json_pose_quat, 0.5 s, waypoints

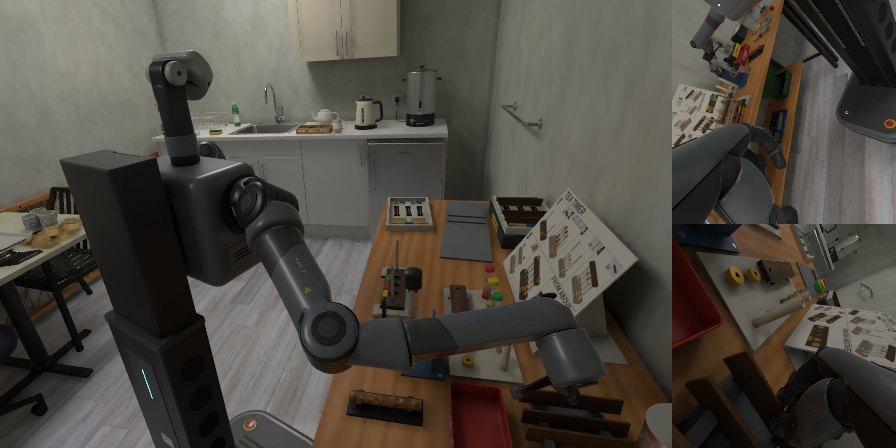R 215 -783 53, 19 -39 -90, 90 43 1, 0, tips 16 39 123, 24 55 125, 6 54 124, -13 40 60. L 395 257 174, 34 4 -94, 33 93 16, 25, tips 18 -18 107, 27 -75 109, 6 -44 75, -13 -40 67. Base. Camera -440 -740 662, 74 53 -41, 55 -83 -6
{"right": {"position": [0.215, -0.783, 0.053], "rotation": [0.190, 0.522, 0.823, -0.116], "gripper": 0.000, "thumb": [0.016, 0.039, 0.123], "index": [0.024, 0.055, 0.125], "middle": [0.006, 0.054, 0.124], "ring": [-0.013, 0.040, 0.060]}, "left": {"position": [0.395, 0.257, 0.174], "rotation": [0.165, 0.178, 0.969, 0.050], "gripper": 0.025, "thumb": [0.018, -0.018, 0.107], "index": [0.027, -0.075, 0.109], "middle": [0.006, -0.044, 0.075], "ring": [-0.013, -0.040, 0.067]}, "base": [0.000, 0.000, 0.000]}

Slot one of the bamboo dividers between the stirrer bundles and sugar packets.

{"right": {"position": [0.251, -0.774, 0.161], "rotation": [0.186, 0.519, 0.826, -0.115], "thumb": [0.020, 0.063, 0.113], "index": [0.023, 0.040, 0.119], "middle": [0.006, 0.042, 0.118], "ring": [-0.013, 0.041, 0.058]}}
